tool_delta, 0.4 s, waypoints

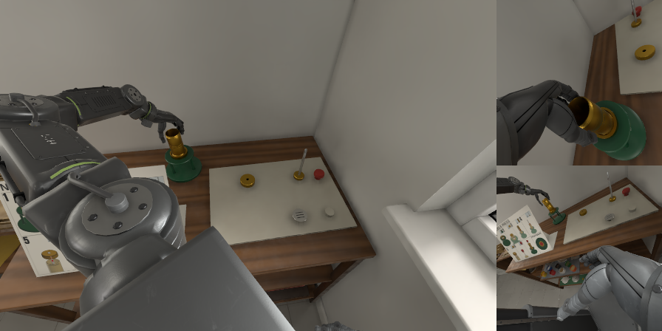R 137 487 -5, -89 42 -16, 2 39 92, 81, tips 13 -10 103, 18 89 104, 3 89 105, -11 90 102, -24 88 86. L -279 496 608, -2 100 -2, -70 -3 -72, 61, tips 13 -2 104, 18 -75 105, 4 -76 105, -11 -75 102, -24 -77 91. Base. Head 50 47. Camera 1502, 0 73 68, 100 0 0

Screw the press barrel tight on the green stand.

R500500500 L501498495503501435499t501500500i500500500m499500500r500500500l500500500 B500500500 E499500
